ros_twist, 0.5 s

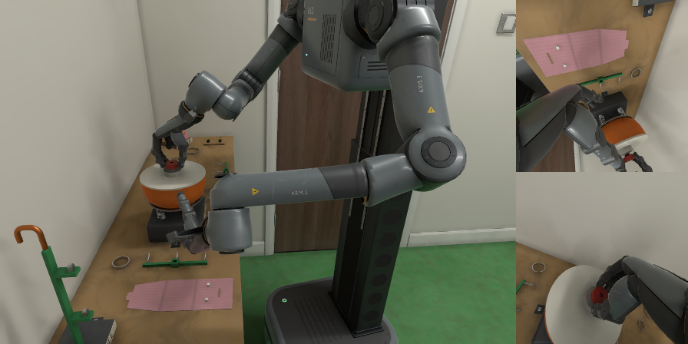R 528 0 210, 0 1 -100, 88 -48 0, 29, tips 15 22 123, 26 69 125, 6 68 125, -13 42 57. L 510 188 151, 31 -95 10, 2 11 99, 96, tips 17 13 122, 29 -106 123, 6 -107 124, -18 -107 121. Base. Camera 505 837 579, -22 -87 -44, -97 25 0

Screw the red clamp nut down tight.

right_twist: {linear: {x: -0.003, y: 0.000, z: -0.001}, angular: {x: 0.00, y: -0.01, z: 2.10}}
right_gripper: {position: 0.042}
right_thumb: {thumb_x: 0.001, thumb_y: -0.007, thumb_z: 0.002}
right_index: {index_x: 0.002, index_y: 0.014, index_z: 0.000}
right_middle: {middle_x: 0.000, middle_y: 0.017, middle_z: 0.001}
right_ring: {ring_x: 0.000, ring_y: -0.001, ring_z: 0.011}
left_twist: {linear: {x: 0.000, y: 0.000, z: 0.000}, angular: {x: 0.00, y: 0.00, z: 0.00}}
left_gripper: {position: 0.096}
left_thumb: {thumb_x: 0.000, thumb_y: 0.000, thumb_z: 0.000}
left_index: {index_x: 0.000, index_y: 0.000, index_z: 0.000}
left_middle: {middle_x: 0.000, middle_y: 0.000, middle_z: 0.000}
left_ring: {ring_x: 0.000, ring_y: 0.000, ring_z: 0.000}
cmd_vel: {linear: {x: 0.000, y: 0.000}, angular: {z: 0.000}}
